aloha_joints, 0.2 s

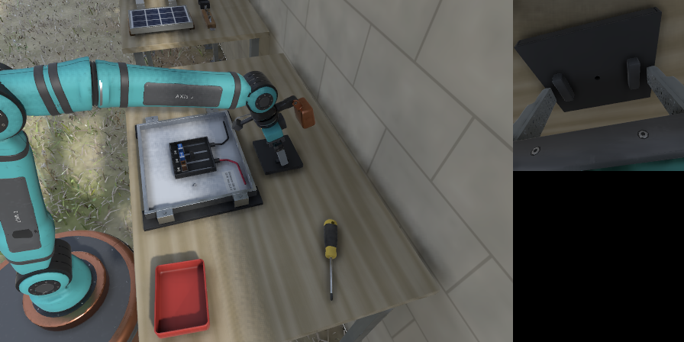R joints 14 9 97 -2 55 6, 786 -194 26, 29 -11 -95, 33 94 0, 110. Camera 293 -721 734, 41 52 -75, 80 -60 3
[0.252, 0.160, 1.697, -0.038, 0.967, 0.103, 1.00]

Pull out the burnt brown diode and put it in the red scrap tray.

[0.250, 0.130, 1.679, -0.029, 1.014, -0.064, 1.00]
